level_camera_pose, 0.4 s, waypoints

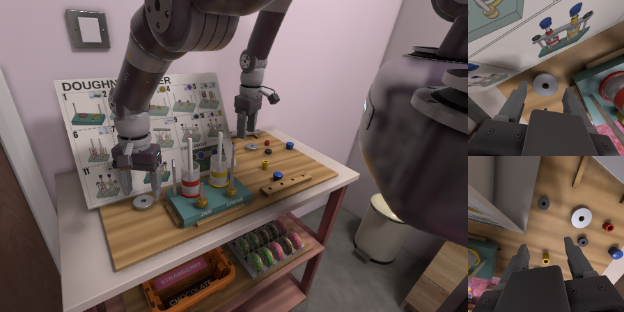R 63 320 746, 0 100 -1, 50 1 87, 62. L -202 381 480, 0 100 0, 100 0 -7, 62. Base. Camera 438, 3 49 87, 100 -7 0
R516580437500600499550501587062 L450595370500600500600500493062 B500500500

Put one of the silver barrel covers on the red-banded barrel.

R524596457500600499549501587062
